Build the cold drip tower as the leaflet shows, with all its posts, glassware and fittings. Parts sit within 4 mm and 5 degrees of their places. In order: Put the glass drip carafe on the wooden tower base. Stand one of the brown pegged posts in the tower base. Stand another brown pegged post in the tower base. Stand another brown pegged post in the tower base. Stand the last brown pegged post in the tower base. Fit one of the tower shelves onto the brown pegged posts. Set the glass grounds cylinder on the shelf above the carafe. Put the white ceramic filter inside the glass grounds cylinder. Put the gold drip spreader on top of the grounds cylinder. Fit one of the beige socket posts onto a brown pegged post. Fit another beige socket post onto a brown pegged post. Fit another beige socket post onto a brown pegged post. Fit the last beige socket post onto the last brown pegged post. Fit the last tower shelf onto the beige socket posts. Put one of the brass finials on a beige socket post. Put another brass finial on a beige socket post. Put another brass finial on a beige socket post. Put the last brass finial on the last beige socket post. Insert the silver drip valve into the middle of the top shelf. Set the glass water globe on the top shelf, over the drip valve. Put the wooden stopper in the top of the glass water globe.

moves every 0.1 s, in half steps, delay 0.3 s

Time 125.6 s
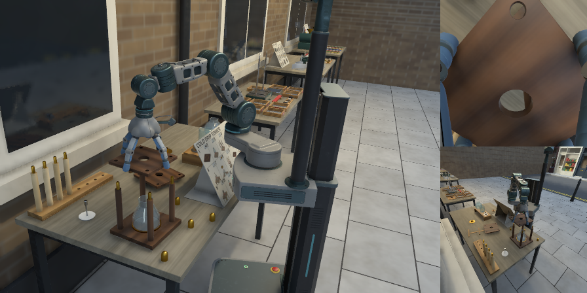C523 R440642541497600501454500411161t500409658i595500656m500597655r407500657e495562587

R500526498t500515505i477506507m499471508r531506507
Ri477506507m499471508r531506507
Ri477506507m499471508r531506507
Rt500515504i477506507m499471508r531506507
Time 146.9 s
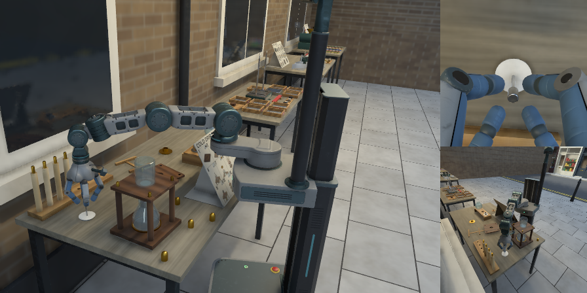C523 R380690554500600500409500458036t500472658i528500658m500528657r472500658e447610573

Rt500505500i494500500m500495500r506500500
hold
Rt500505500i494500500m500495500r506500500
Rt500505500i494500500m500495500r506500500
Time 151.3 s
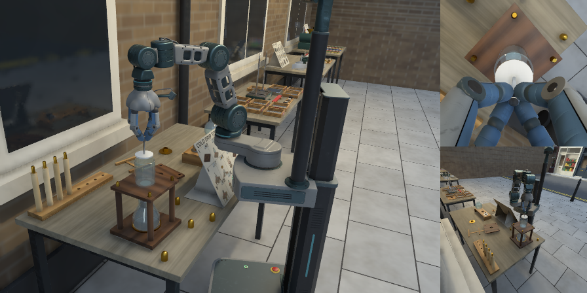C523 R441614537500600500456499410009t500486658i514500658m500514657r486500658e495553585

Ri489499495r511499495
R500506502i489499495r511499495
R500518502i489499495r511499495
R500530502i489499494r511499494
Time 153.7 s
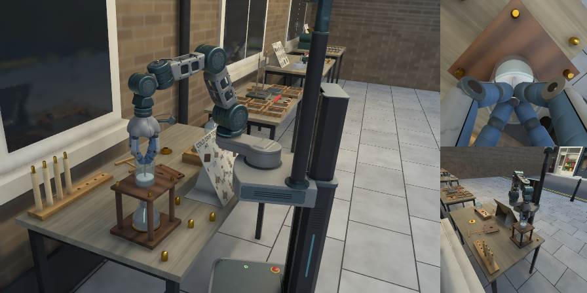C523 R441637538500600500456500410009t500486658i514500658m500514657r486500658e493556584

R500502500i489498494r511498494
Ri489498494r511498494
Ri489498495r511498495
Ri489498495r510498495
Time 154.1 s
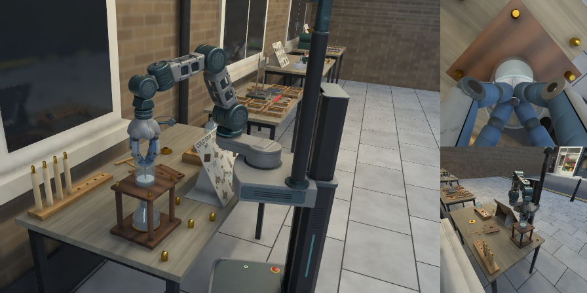C523 R441638538500600500456500410009t500486658i514500658m500514657r486500658e493556584

Rt500504499i494499498m500495498r505499498
Rt500501500i500500499m500499500r500500499
Rt500498500i502500500m500502500r498500500
Rt500496499i504500499m500504499r496500499
Rt500495500i505500500m500505500r495500500
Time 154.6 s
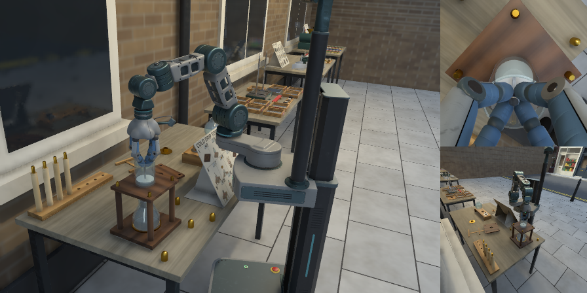C523 R441638538500600500456500410011t500486659i515500659m500515658r486500658e493556584

Rt500495500
Rt500495501i505500501m500505501r495500501
Rt500495501i505500501m500505501r494500502
Rt500495502i505500501m500506501r494500502
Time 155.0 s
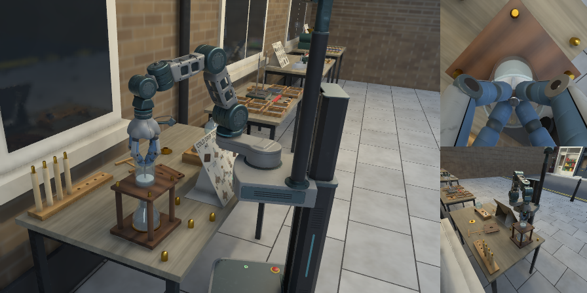C523 R441638538500600500456500410014t500484657i517500657m500517657r484500657e493556584

Rt500494502i506500502m500506502r493500502
Rm500507502
Rt500494502i506500502r493500502
Rt500494502i507500502m500508503r492500503
hold
Rt500494503i507500503r492500504
R500504502t500499500i500500501m500502501r499500500
R500488502t500503499i494500498m500496499r505500498
R500470502t500505497i492500496m500494497r508500496
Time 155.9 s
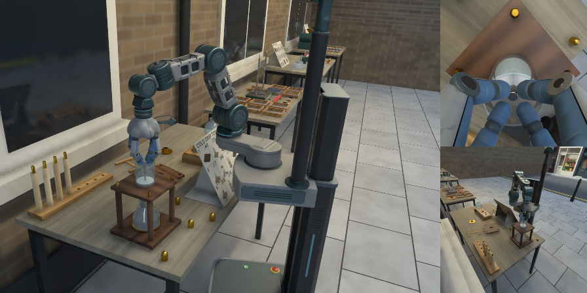C523 R441637538500600499456500410018t500481657i519500657m500518656r482500657e493556584

R502456500t500499501i501500501m500501502r498500501
R502456500i505500502m500503502
R500472500
hold
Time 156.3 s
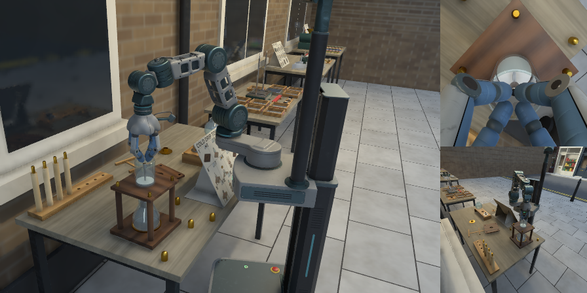C523 R441632538500600500456500410012t500484656i514500655m500515655r487500655e494555585

hold
hold
B500500496
B500500486
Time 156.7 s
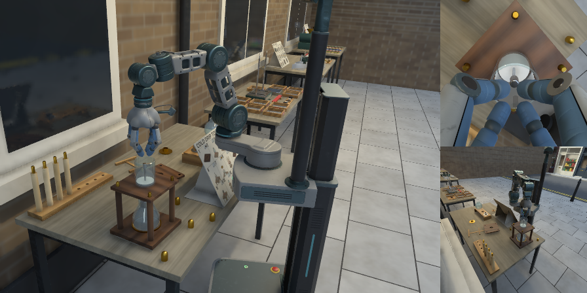C523 R441629538500600500456500410019t500481658i519500657m500518657r481500657e495554585

B500500470
B500500454
R498500504 B500500442
B500500434
B500500430
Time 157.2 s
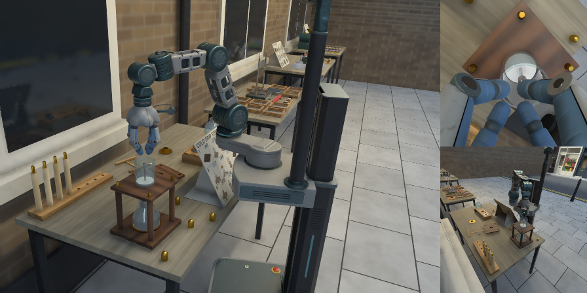C523 R439629545500600500451500413019t500481658i519500657m500518657r481500657e495554591

B500500430
B500500434
B500500441
B500500451
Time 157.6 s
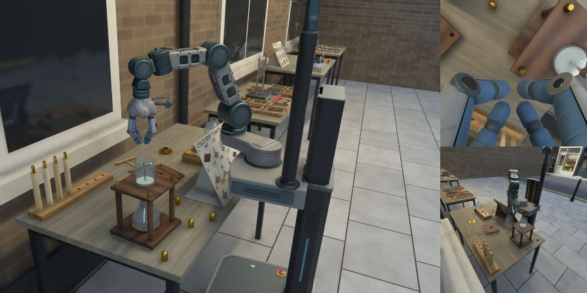C523 R434629572500600500434500425019t500481658i519500657m500518657r481500657e498554605

B500500464
R500498498502500500500 B500500480
hold
R500500496
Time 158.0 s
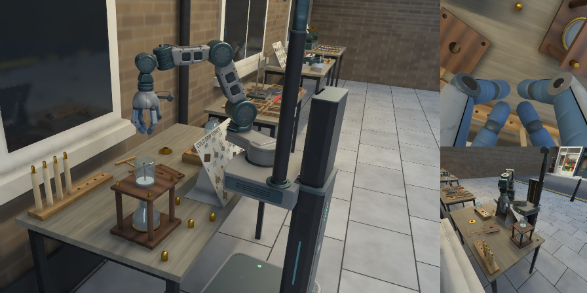C523 R434629594500600499423500437019t500481658i519500657m500518657r481500657e503554616

hold
hold
hold
R499506516t500489500i510500500m500511500r489500500
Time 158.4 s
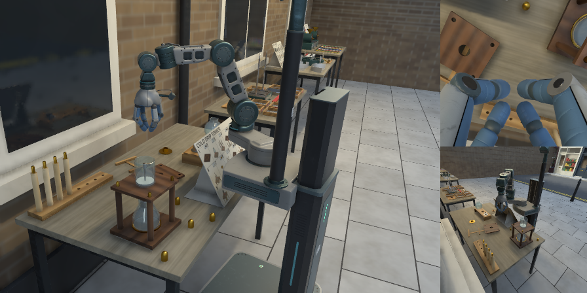C523 R434629597500600500421500438019t500481658i519500657m500518657r481500657e503554616

R495514536500502500500t500484500i515500500m500516500r484500500
R491526563500506500500
R489534583500508500500r493500500
R488540597500510500500
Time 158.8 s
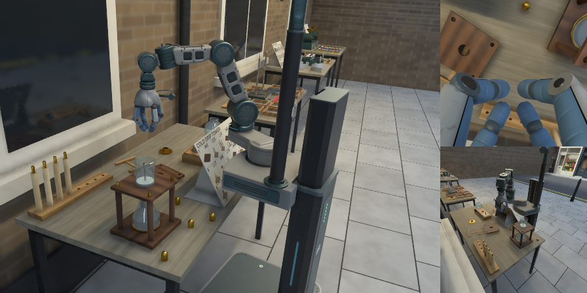C523 R434629599500600500421500438030t500475658i524500657m500524657r476500658e503555617

R489542603500510500500
R491544604500510500500
R491544602500512502500
R493546602500512502500
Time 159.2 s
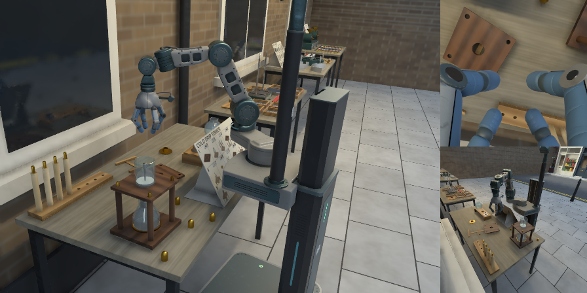C523 R432637616501600500418501443050t500465658i534500657m500534657r466500657e501557624

R498548600502512500500
R498548600502514500500
R500548598502514502500
R500550600500514502500
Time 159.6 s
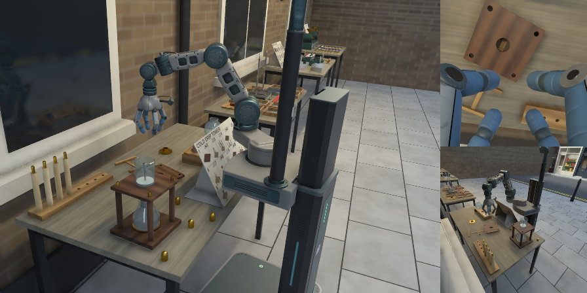C523 R430646638501600499413500450051t500465658i534500657m500534657r466500657e498561632

R502550600500516500500
R502550598502516500500
R502550596502516502500e486544551
R502552598502516502500
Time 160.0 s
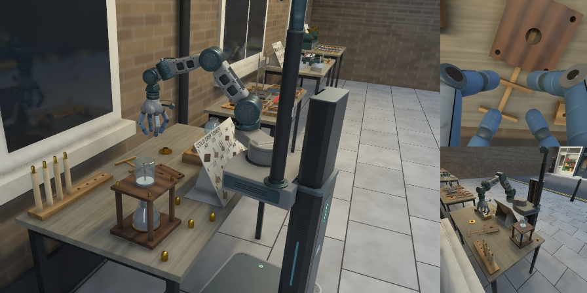C523 R430657659500600499409500459051t500465658i534500657m500534657r466500657e494567642

R504552601502516500500
R504552599502516500500
R506552597502516502500
R508554595500514502500
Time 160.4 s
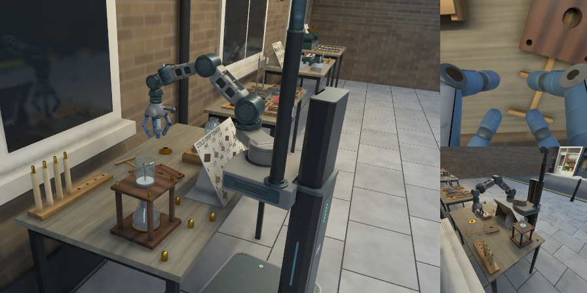C523 R431668680500600500405500470051t500465658i534500657m500534657r466500658e490577653

R512556593500514502500
R515556588502514500500
R519554582502512500500
R515542561502508500500
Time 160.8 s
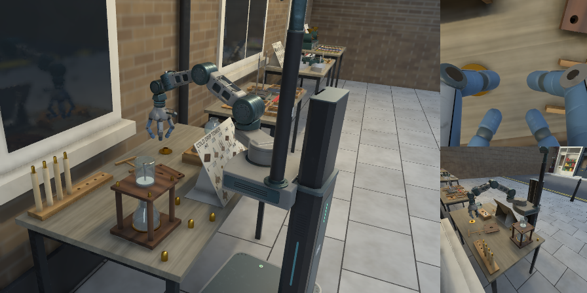C523 R432679700501600499402500481051t500465658i534500657m500534657r466500658e487590663

R511530541
R504514520502502502500
hold
hold
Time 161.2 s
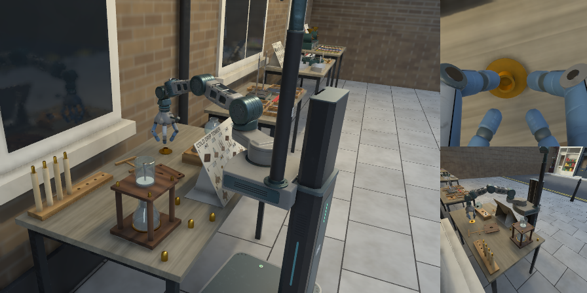C523 R436689716501600499401501488051t500465658i534500657m500534657r466500658e486603670

hold
R498510498
R498524500
R498542500
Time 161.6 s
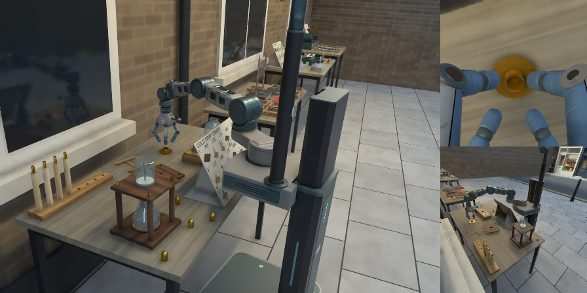C523 R437690717500600500401500489051t500465658i534500657m500534657r466500658e487603670

R498552500
R500548500
R500534500502500500500
R500516500
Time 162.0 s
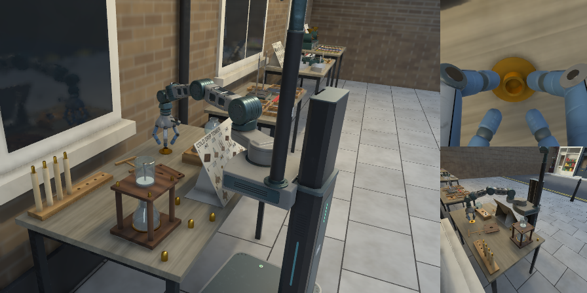C523 R436697717500600499401500489051t500465658i534500657m500534657r466500658e485609671

hold
hold
Rt500507500i494500500m500495500r506500500
Rt500513500i488500500m500489500r512500500
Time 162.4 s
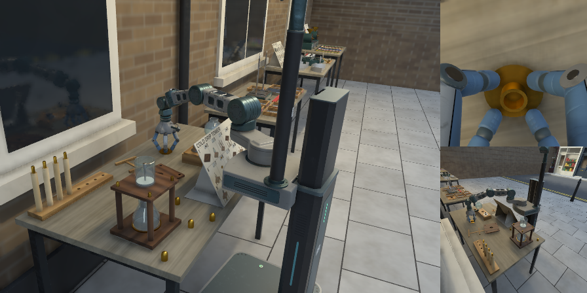C523 R436703717500600500401500489051t500465658i534500657m500534657r466500658e485611670

R500500500t500513500i488500500m500489500r512500500
Rt500506500i495500500m500490500r505500500
Rt500500499i495500500m500495500r505500500
Rt500504498i495500498m500497498r505500498
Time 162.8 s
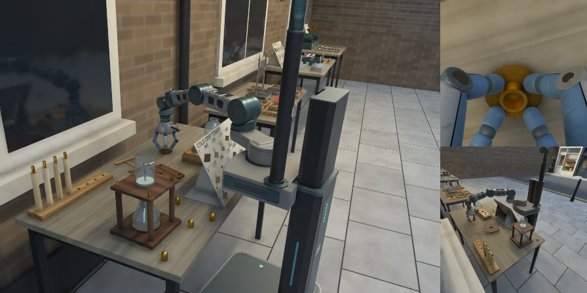C523 R436703717500600500401500489031t500476658i525500658m500526657r475500658e485611670

Rt500507497i491500496m500493496r509500496
Rt500510496i487500493m500489494r513500493
Ri488500494r512500494
Rt500508497
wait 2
R498482498
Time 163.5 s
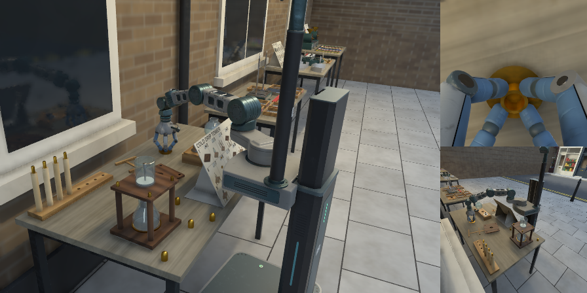C523 R436703717500600500401500489026t500479657i523500657m500524657r478500657e485611670

R499460494
R500432480e510440495
R503414462
R505408442500498500500
R504414426
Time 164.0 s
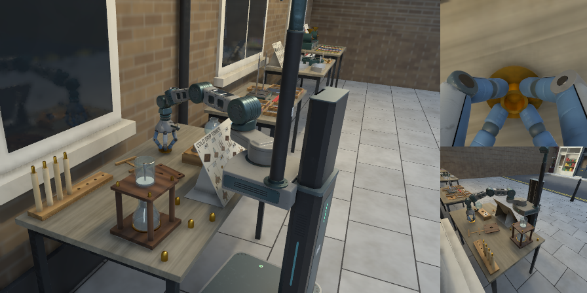C523 R436697716500600501401500489026t500479657i523500657m500524657r478500657e486604670

R503422414498498498500
R504428408498498498500
R504432404
R506436404498498500500
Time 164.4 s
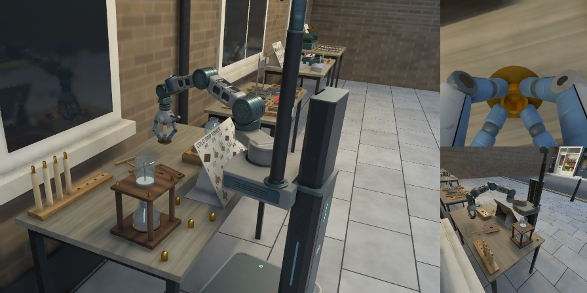C523 R437679704500600501401500488026t500479657i523500657m500524657r478500657e491584662

R504438402
R502440400498498498500
R502440400498496498500
R502442400e530464454
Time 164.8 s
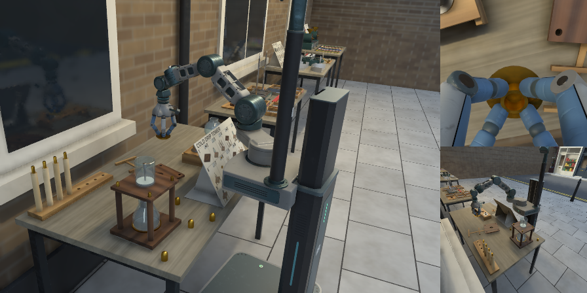C523 R438666684499600501401500486026t500479657i523500657m500524657r478500657e497570650

R503442398498496500500
R503444398
R501444396498496498500
R503444398498496498500
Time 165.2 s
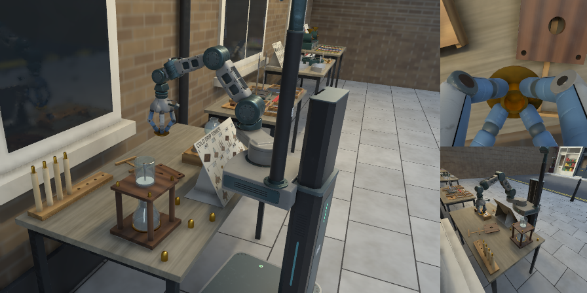C523 R438653663500600501401500485026t500479657i523500657m500524657r478500657e503561640

R503444398498496498500
R503446398498496498500
R501448396498496498500
R503448394498494500500
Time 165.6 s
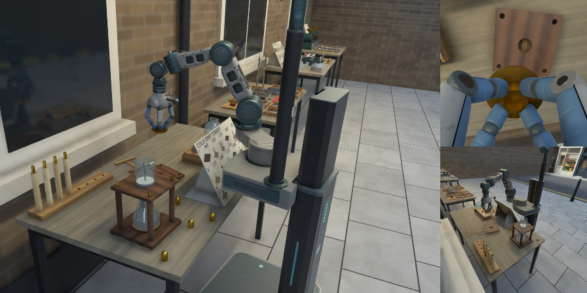C523 R439642642500600501402500482026t500479657i523500657m500524657r478500657e508555631

R503448394500494500500
R503450394500494500500
R501454394500494498500
R501458396498494498500
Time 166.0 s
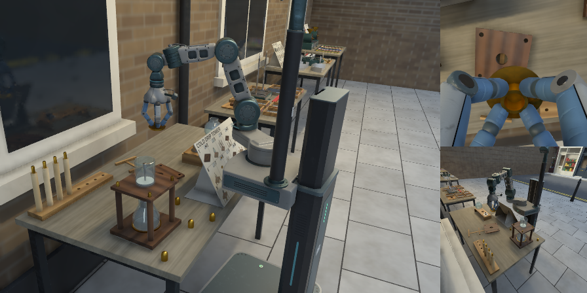C523 R439631620500600500402500479026t500479657i523500657m500524657r478500657e510552623

R501460394498494500500
R503462392500494500500
R503466390500494500500
R501472390500492500500
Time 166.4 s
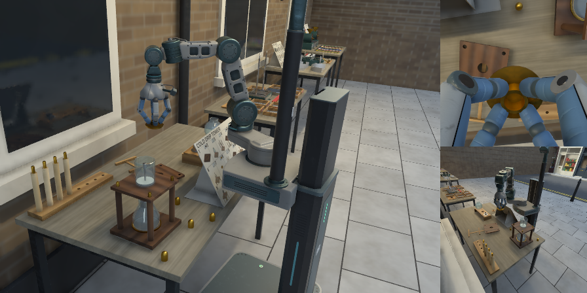C523 R440621598500600500403500475026t500479657i523500657m500524657r478500657e509551616

R503480388498492500500
R504488386498492500500
R503498388500492500500
R501510388500492500500e465518441
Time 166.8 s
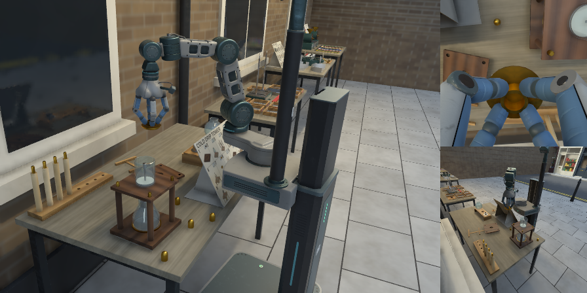C523 R440614575500600501405500470026t500479657i523500657m500524657r478500657e504551606

R501526392500492500500
R502540402500492500500
R502552428498492500500
R500558456
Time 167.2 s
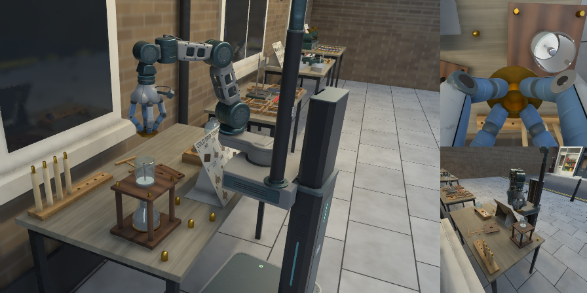C523 R441615551500600501406501465026t500479657i523500657m500524657r478500657e497554593

R499552486498498502500
R500538496
R502518500
R500504502
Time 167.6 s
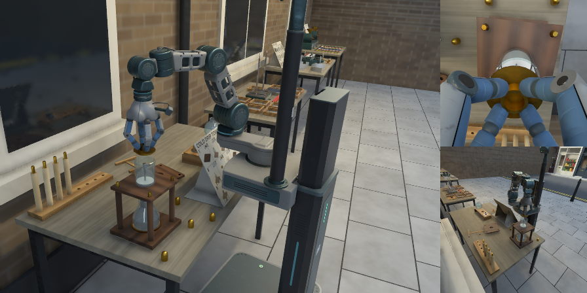C523 R441626538501600501408501461026t500479657i523500657m500524657r478500657e493557586

hold
hold
R500500500500498500500
hold
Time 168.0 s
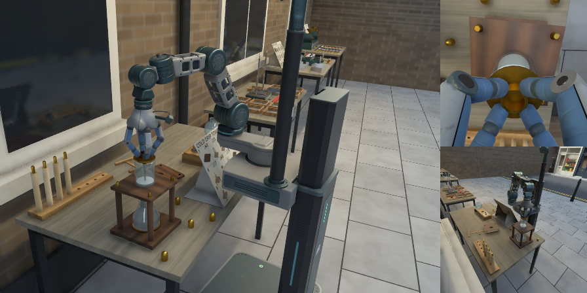C523 R441630537500600500408500460026t500479657i523500657m500524657r478500657e493557587

hold
hold
R502500502
hold
R502502502
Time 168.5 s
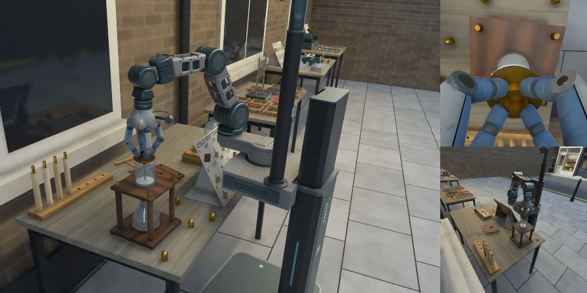C523 R441630537500600500409500460026t500479657i523500657m500524657r478500657e493557586

R500504500
R500508500
R500510500
R500510500
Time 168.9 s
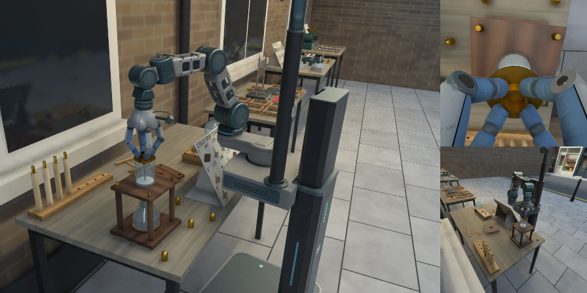C523 R441631538500600500409500460026t500479657i523500657m500524657r478500657e493557587

R500508502
hold
R500500500
hold
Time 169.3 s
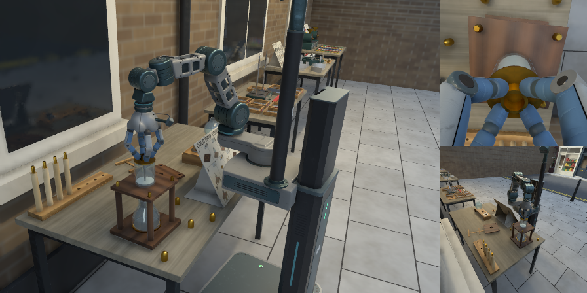C523 R441632538500600500409500460026t500479657i523500657m500524657r478500657e493558587

R500500500
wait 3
Rt500505498i491500496m500492497r509500496
Rt500502499i497500499m500497499r503500499
Rt500499500i501500500m500501500r499500500
Rt500497500i503500500m500503500r497500500
Rt500495500i505500500m500505500r495500500
Rt500491500i508500500m500509500r492500500
Rt500493500i506500500m500505500r494500500
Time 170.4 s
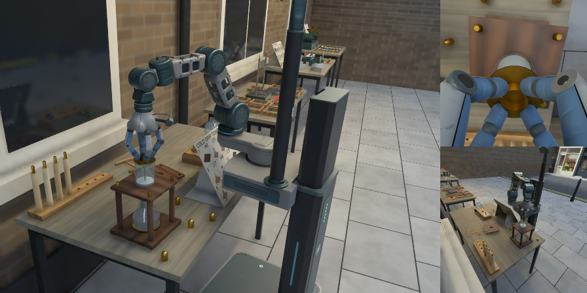C523 R441632538500600500409500460030t500477657i525500658m500526657r476500657e493558587

Ri503500500m500502500
hold
hold
R500482500
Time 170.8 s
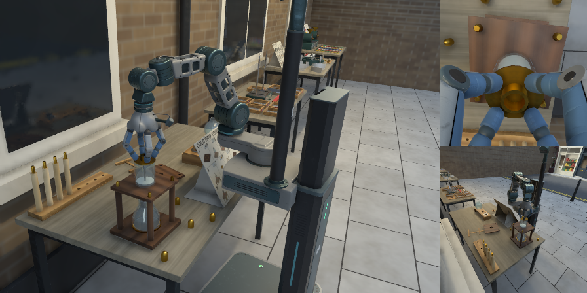C523 R441632538500600500409500460045t500468657i531500657m500532657r469500657e493558587

R500466500
R500458500
R500462502
R500476502
hold
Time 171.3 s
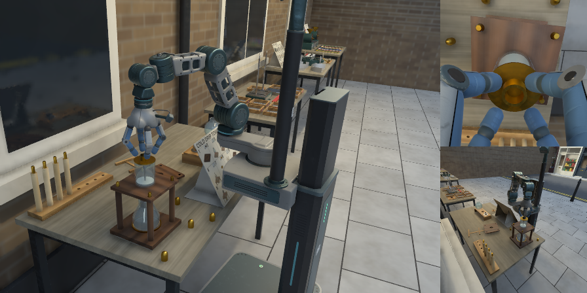C523 R441627538500600500409500460045t500468657i531500657m500532657r469500657e494557587

hold
hold
B497500500
B487500500
B472500500
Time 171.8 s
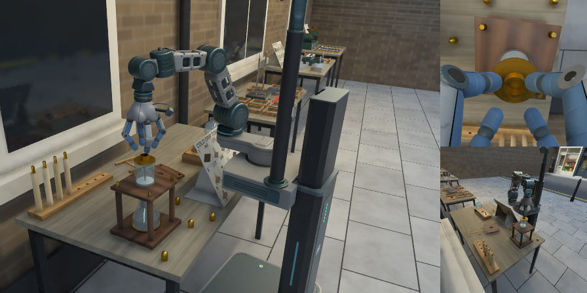C523 R441624538500600500408500460045t500468657i531500657m500532657r469500657e494556587

B459500500
B449500500
B443500500
B441500500
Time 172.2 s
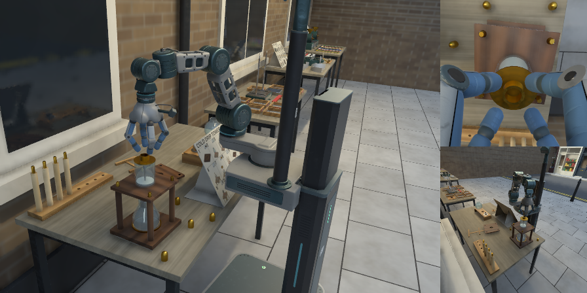C523 R448624534500600500409500460045t500468657i531500657m500532657r469500657e503556581

B442500500
R500500500 B447500500
B457500500
B469500500
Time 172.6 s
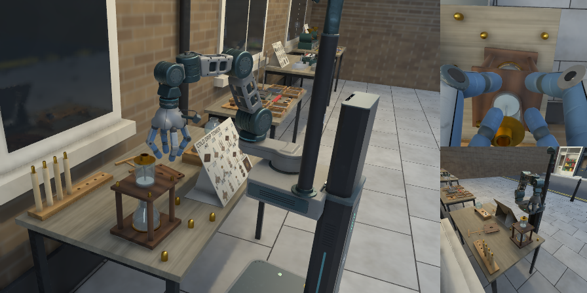C523 R469624521500600500408500460045t500468657i531500657m500532657r469500657e525556568

B483500499
B494500503
B500500515
B501500532
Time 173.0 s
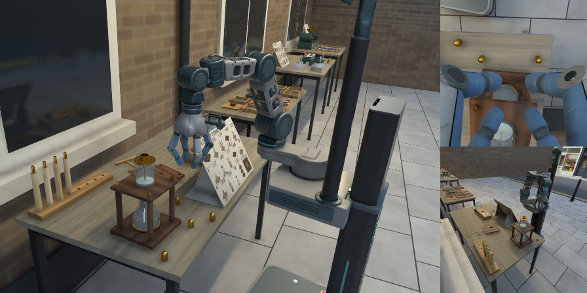C523 R484624511500600500408500460045t500468657i531500657m500532657r469500657e537556560

R502498496 B500500548
R502500496 B500500559
R502500498 B500500566
B501500569
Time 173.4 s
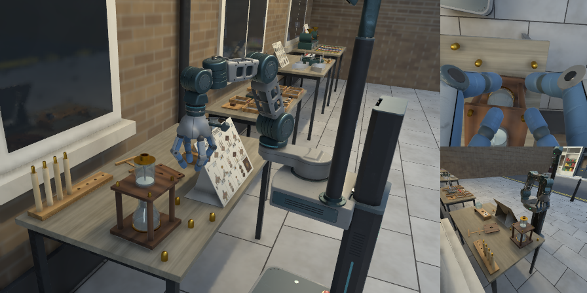C523 R487624504500600500411500454045t500468657i531500657m500532657r469500657e536556554

B500500568
B500500563
B500500553
B500500541
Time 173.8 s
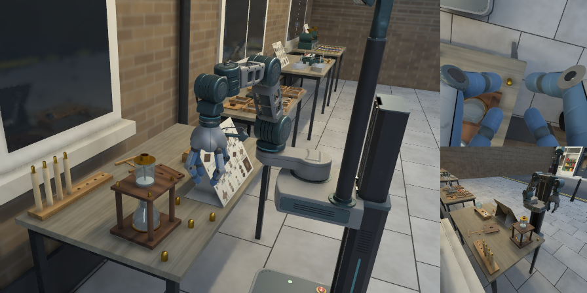C523 R499624480500600500422500437045t500468657i531500657m500532657r469500657e538556539

B500500525
B500500510
R496500504
hold
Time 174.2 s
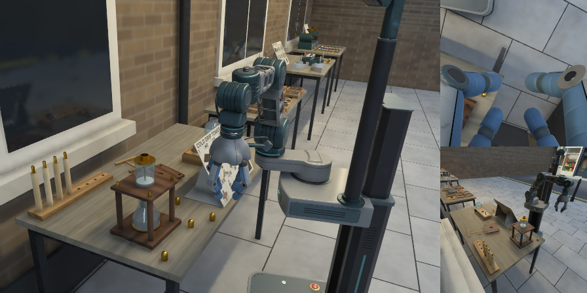C523 R512624465500600500432500427045t500468657i531500657m500532657r469500657e541556530

hold
hold
B501500501
B507500508
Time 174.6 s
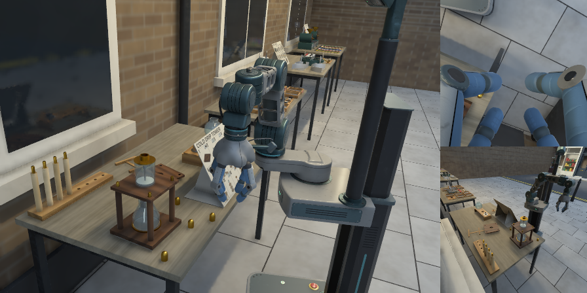C523 R512624464500600500433500426045t500468657i531500657m500532657r469500657e541556530

B518500520
B531501534
B542502547
R500500498 B550503556
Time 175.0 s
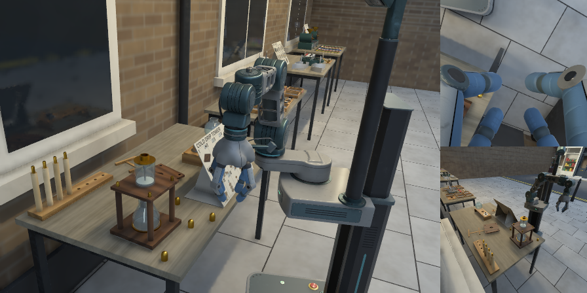C523 R512623463500600500434500425045t500468657i531500657m500532657r469500657e538556529

B557503562
B562504566
B564504569
B564504568
